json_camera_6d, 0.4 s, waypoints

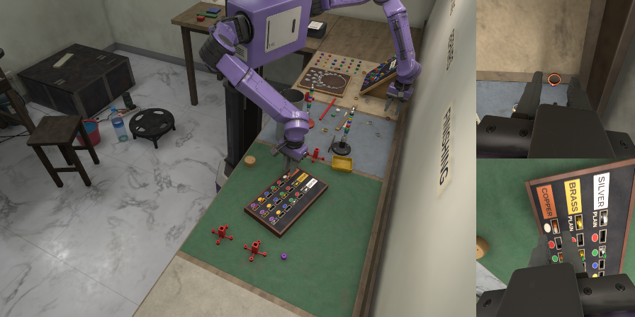R 191 35 1165, 1 71 70, 73 48 -49, 20. L 719 -228 1476, 0 71 71, 82 41 -41, 38. Base. Camera 930, -1 -71 -70
{"right": {"position": [0.191, 0.035, 1.165], "rotation": [0.685, -0.520, 0.510, 0.728, 0.476, -0.493], "gripper": 0.020}, "left": {"position": [0.719, -0.228, 1.476], "rotation": [0.574, -0.577, 0.580, 0.819, 0.406, -0.407], "gripper": 0.038}, "base": [0.000, 0.000, 0.000]}

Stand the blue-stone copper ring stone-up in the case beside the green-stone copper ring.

{"right": {"position": [0.190, 0.035, 1.165], "rotation": [0.685, -0.521, 0.510, 0.729, 0.477, -0.492], "gripper": 0.020}, "left": {"position": [0.718, -0.225, 1.479], "rotation": [0.575, -0.580, 0.577, 0.818, 0.400, -0.414], "gripper": 0.030}, "base": [0.000, 0.000, 0.000]}
